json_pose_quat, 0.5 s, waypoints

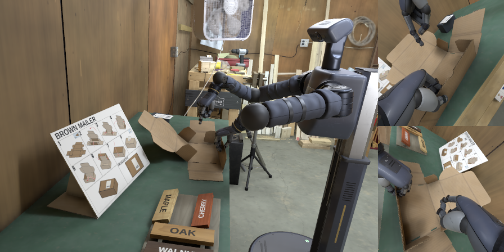R 565 -94 156, -6 -6 -100, 60 79 -8, 0, tips 33 78 94, 29 110 122, 5 40 64, -10 38 59, -22 37 55. L 467 33 55, 7 -2 -100, -95 29 -7, 0, tips 18 -41 124, 20 -56 126, 5 -49 124, -12 -45 120, -28 -49 109. Base. Camera 417 1315 579, 16 -94 -31, -98 -19 6
{"right": {"position": [0.565, -0.094, 0.156], "rotation": [0.017, -0.320, -0.947, 0.037], "gripper": 0.000, "thumb": [0.033, 0.078, 0.094], "index": [0.029, 0.110, 0.122], "middle": [0.005, 0.040, 0.064], "ring": [-0.010, 0.038, 0.059], "little": [-0.022, 0.037, 0.055]}, "left": {"position": [0.467, 0.033, 0.055], "rotation": [0.023, -0.594, 0.804, -0.029], "gripper": 0.000, "thumb": [0.018, -0.041, 0.124], "index": [0.020, -0.056, 0.126], "middle": [0.005, -0.049, 0.124], "ring": [-0.012, -0.045, 0.120], "little": [-0.028, -0.049, 0.109]}, "base": [0.000, 0.000, 0.000]}

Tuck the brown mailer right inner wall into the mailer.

{"right": {"position": [0.582, -0.068, 0.055], "rotation": [-0.009, -0.254, -0.967, -0.034], "index": [0.029, 0.110, 0.121]}, "left": {"position": [0.468, 0.033, 0.053], "rotation": [0.021, -0.592, 0.805, -0.029], "thumb": [0.008, -0.070, 0.108], "index": [0.019, -0.033, 0.115], "middle": [0.005, -0.047, 0.123], "little": [-0.028, -0.050, 0.109]}}
